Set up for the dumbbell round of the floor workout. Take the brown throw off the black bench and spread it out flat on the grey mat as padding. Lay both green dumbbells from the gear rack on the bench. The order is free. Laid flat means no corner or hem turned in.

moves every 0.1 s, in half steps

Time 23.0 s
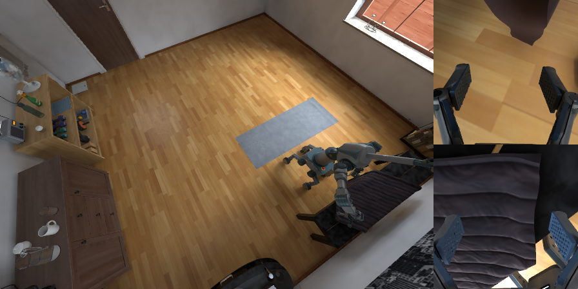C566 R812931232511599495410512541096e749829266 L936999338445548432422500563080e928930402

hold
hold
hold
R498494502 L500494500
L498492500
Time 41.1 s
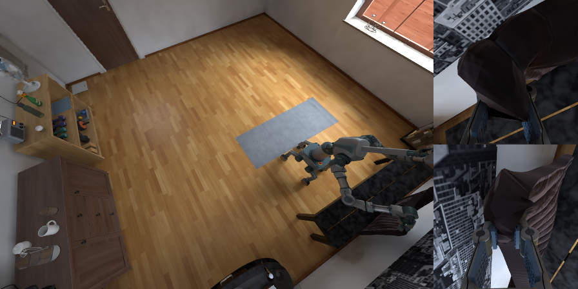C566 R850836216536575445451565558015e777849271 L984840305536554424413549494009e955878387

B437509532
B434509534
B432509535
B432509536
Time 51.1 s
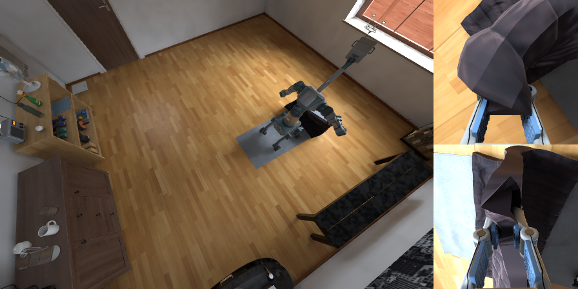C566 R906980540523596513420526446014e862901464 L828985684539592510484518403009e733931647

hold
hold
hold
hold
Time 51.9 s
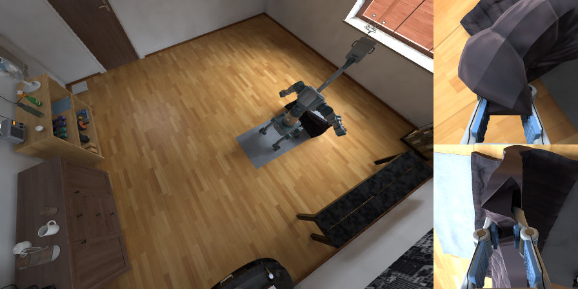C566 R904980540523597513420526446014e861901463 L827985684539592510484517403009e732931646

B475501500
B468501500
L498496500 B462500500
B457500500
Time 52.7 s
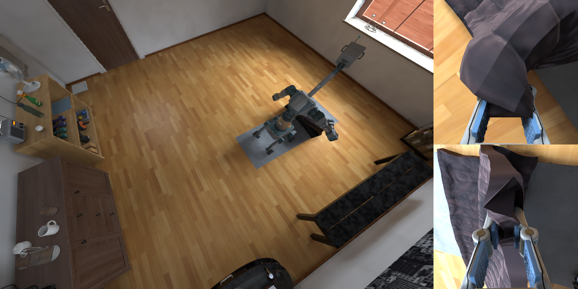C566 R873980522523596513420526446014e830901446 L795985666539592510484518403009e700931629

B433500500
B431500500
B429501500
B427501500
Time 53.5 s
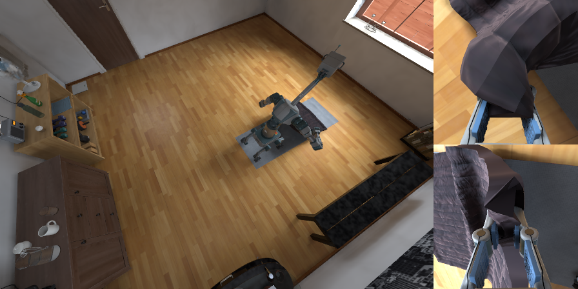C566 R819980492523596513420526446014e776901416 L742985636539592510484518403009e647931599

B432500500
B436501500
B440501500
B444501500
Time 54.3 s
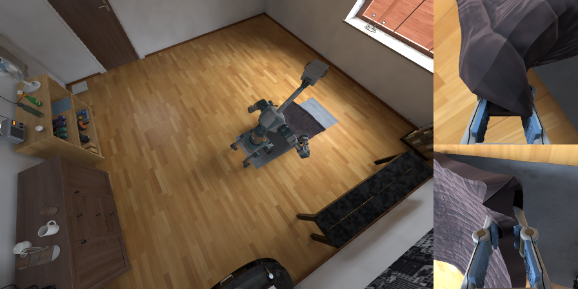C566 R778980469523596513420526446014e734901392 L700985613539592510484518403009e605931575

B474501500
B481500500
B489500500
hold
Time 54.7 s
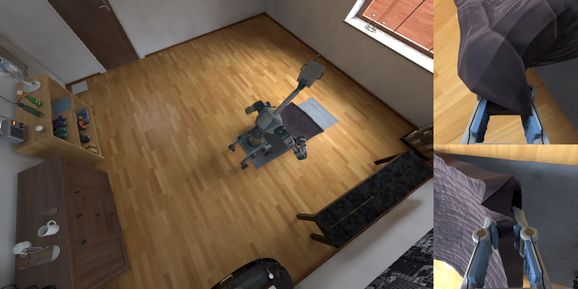C566 R770979465523596513420527446014e727901388 L693985609539592510484518403009e598931571

hold
hold
hold
R498496500500500500500 L498496500500500500500
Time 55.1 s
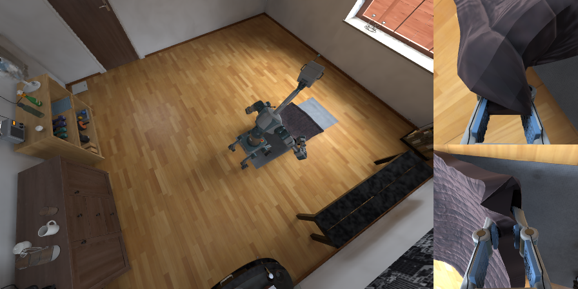C566 R770980465523596513420526446014e727901388 L693985609539592510484518403009e598931571

hold
hold
hold
hold
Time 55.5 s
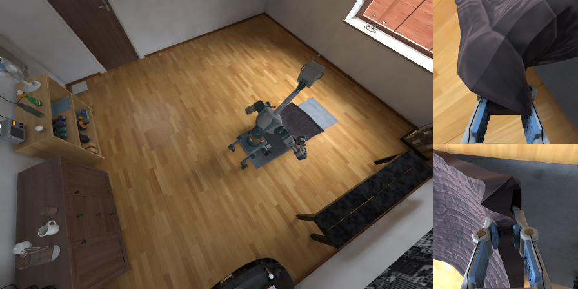C566 R770980465523596514420527446014e727901388 L693985609538592510484518403009e598931571

R494504494 L494504496
R487518491 L489516493498500502500
R479538485498500502500 L481534487496500504500
R471554482 L473550486496500504500
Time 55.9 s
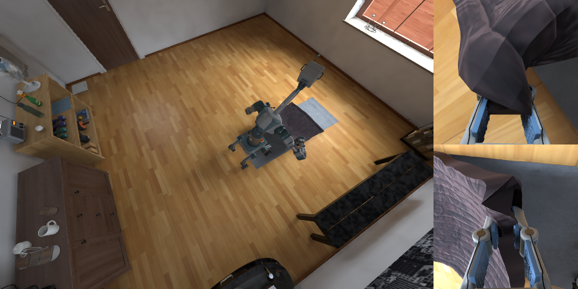C566 R768985464522597513420526446014e725902388 L691989608537592510483517403009e597931570

R462570479496500504500 L465566483494500506500
R458580477496500504500 L460574479494500506500
R454586473496500504500e481530511 L460578477495500508500
R452586473496500504500 L458578477495500508500
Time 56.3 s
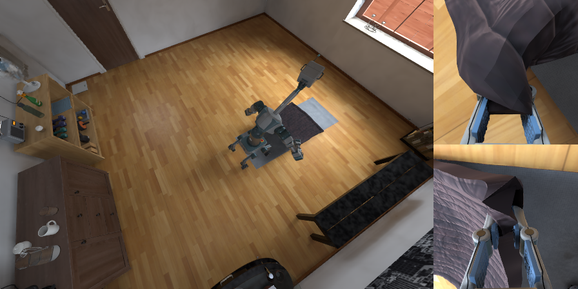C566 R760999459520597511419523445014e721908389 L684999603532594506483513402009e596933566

R454584473496500504500 L460576477495502508500
R454584473496500506500 L460576477494500506500
R456582473498500504490 L462574479494500506500
R460578477498500504500 L464570481495500508500
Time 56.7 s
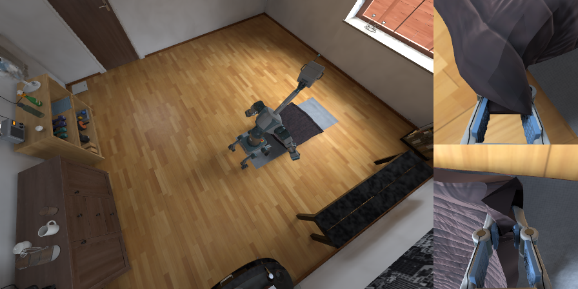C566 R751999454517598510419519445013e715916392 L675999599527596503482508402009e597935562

R464572479e482530529 L471562482495500508500
R467566482498500502494e484528531 L473554486494500506500
R471560484498500500494e482528531 L475550486496500504500
R473556484498498500494 L477548488496500504500
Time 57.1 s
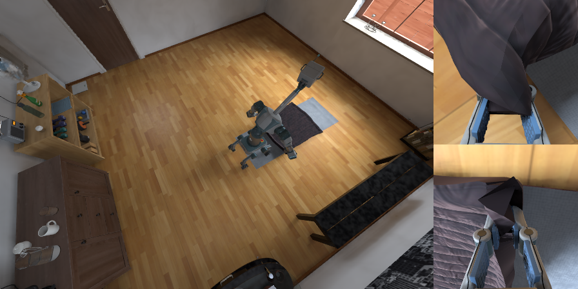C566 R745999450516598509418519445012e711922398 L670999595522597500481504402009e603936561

R475554486 L479546489496500506500
R475554486498500502500 L479544489
R477548488 L481538491498500504500
R479540487 L483532491496500504500
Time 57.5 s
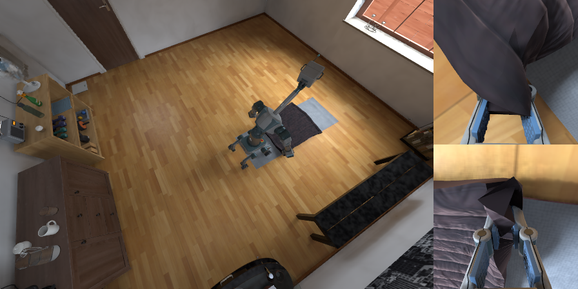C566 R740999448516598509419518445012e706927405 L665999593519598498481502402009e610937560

R483528489 L487522493
R487518493 L492512497498500502500
R492508495 L496502498
L500498498
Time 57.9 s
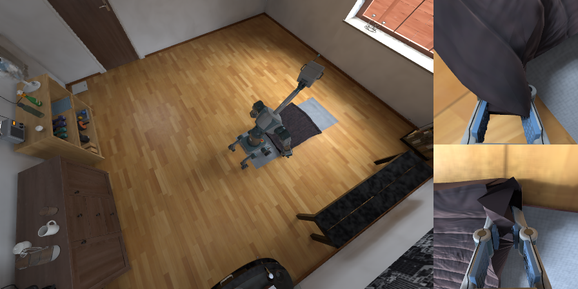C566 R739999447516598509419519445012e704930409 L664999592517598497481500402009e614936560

hold
hold
hold
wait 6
R500496500500500500500
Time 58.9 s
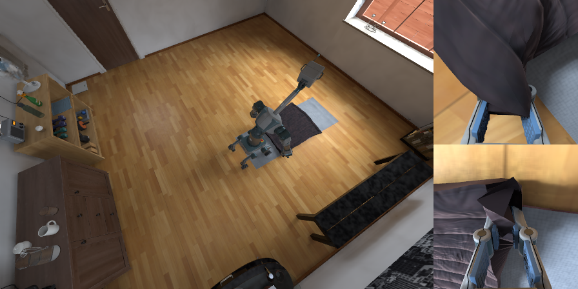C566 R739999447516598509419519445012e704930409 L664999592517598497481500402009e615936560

hold
hold
hold
R496496498498500500540 L498494500500500500540
R496496498498500500540 L498496498500500500540
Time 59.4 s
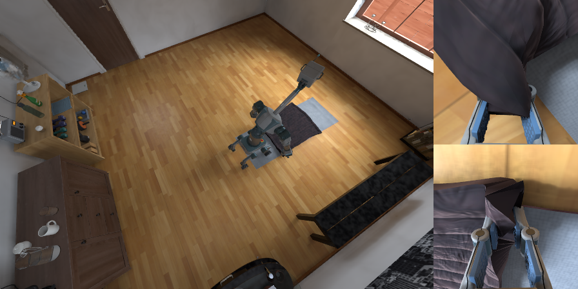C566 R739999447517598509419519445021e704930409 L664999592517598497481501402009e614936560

R496496498500500502540 L498496498498500500540
R498496500500500502536 L500496498498500500540
L500494500500500500540
L500494498500500500540
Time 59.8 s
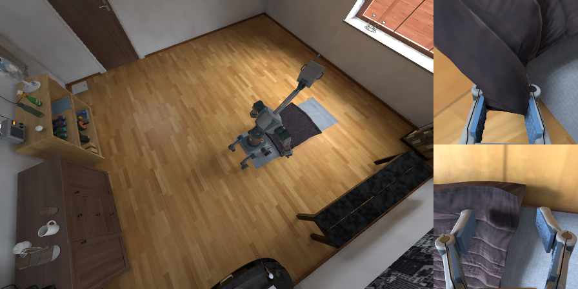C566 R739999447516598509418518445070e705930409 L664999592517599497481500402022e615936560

L500496500500500500540
L500496500500500500533
hold
hold
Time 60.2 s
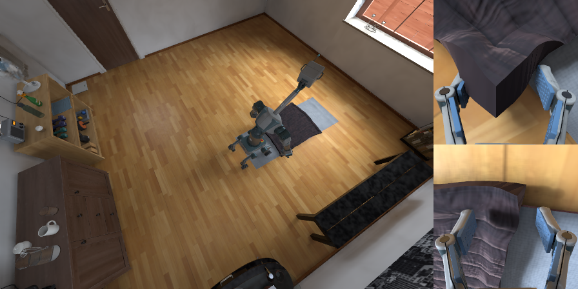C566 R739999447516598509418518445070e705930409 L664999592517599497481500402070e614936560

hold
R496486498 L498486498
R494474496 L498472498
R494452496498498500500 L498452500500500498500
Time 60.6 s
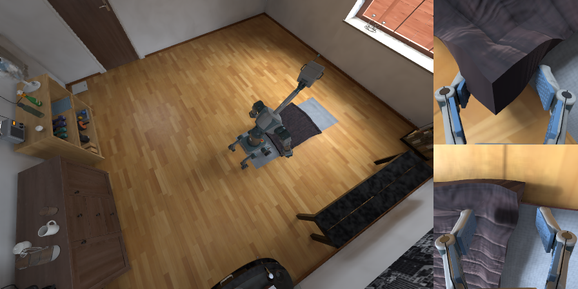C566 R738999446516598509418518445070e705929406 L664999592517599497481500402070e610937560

R494434498 L498434502
R498418500500496498500 L504422502500498494500
R498412502500494496500e518458443 L512420503499496488500
R503416510500490494500 L523432506499494480500
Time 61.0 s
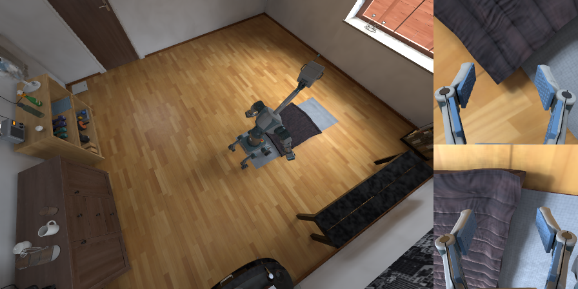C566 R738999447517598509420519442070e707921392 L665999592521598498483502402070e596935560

R505424514500484494500 L533444508500490474500
R505432518497480492500 L541454509502488468500
R509434519497480490500 L545458511501488464500
R509436519497480490500 L547460513501488464500
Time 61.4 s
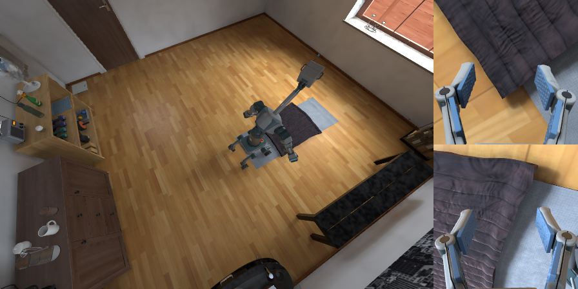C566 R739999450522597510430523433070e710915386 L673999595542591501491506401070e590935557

R509436519497478488500 L547460511503488464500
R510436521499478488500e521476488 L547462511503488464500
R510436521499478490500 L547462511501488464500
R509436519497478490500 L547460511501488464500
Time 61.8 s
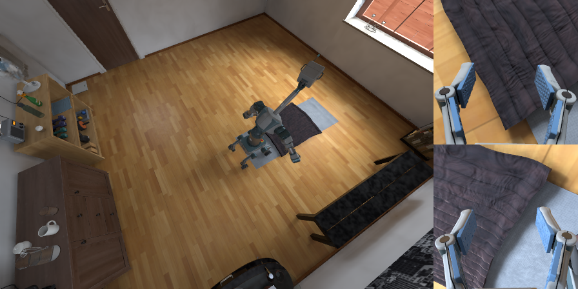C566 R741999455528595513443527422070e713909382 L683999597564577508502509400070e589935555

R509436519497480488500 L545458511503488464500
R509438519497480488500 L545458511503488464500e505498512
R510438521497480490500 L545460511501488464500e509498515
R509436519497478490500 L543460513502486466500e522506494
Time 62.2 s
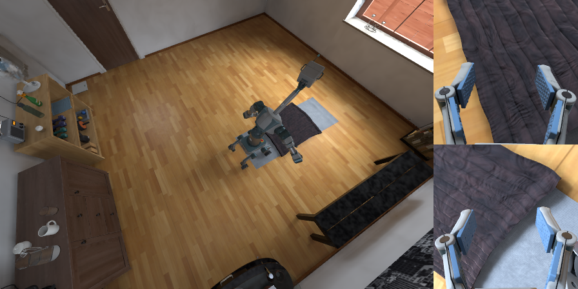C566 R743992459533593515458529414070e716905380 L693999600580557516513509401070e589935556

R507436520499478490500 L545458513502486466500e541520453
R507436520499480490500 L547456513503488464500e563528425
R508438522497480490500 L545456509503488464500e573526423
R508436524497480488500 L540450503502488470500e558516438
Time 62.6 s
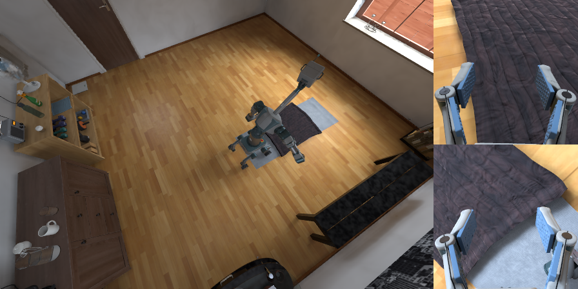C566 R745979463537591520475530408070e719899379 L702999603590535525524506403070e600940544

R504436526497480488500 L534444494498488478500e533508456
R498436532499480490500 L525434482495490488500e487500483
R497438536499480490500 L518428469492492499500e438488537
R494450532497484490500 L513432465492496505500
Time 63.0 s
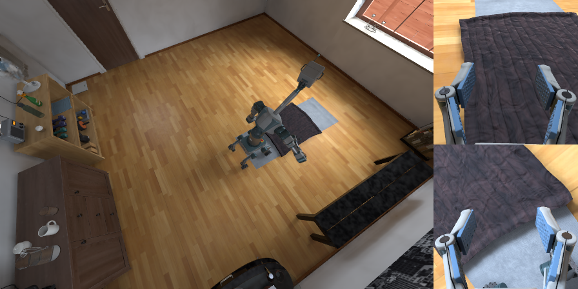C566 R745966470540588525491531405070e722897379 L708987599591528531532500405070e597940542

R494464527498490494500 L506446466492498505500
R496472522500492496500 L494462470492498507500
R495474518500492496500 L490468477493498509500
R493472519500492496500 L496466476493500509500
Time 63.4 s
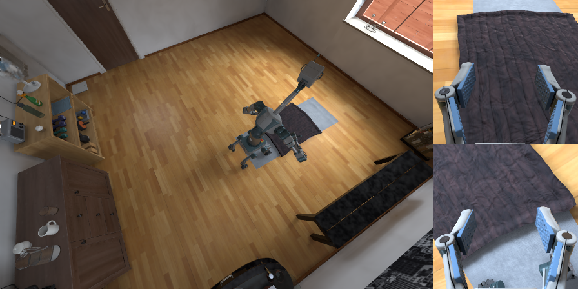C566 R744960475542587527499530405070e724897382 L709978593589534532535497406070e587928572

R492462529500488494500 L502446466491500511500
R491446541499484492500e522504528 L503424452487498515500
R489438545497482490500e527504536 L502412442483496519500
R487438547497480490500e525504538 L502410440483496519500
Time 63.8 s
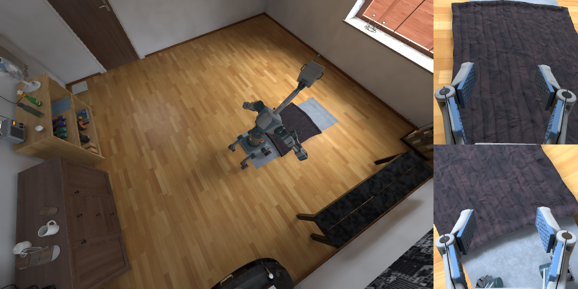C566 R743950483544585531511529405070e728898387 L709964583584546530537491408070e588919587

R487438547497480490500e523506540 L504406440483498519500
R489438547497480490500e525504544 L504406440483498519500
R489438547499480490500e527502546 L506408439483498519500
R487438547499480490500e528500548 L506408439485496519500
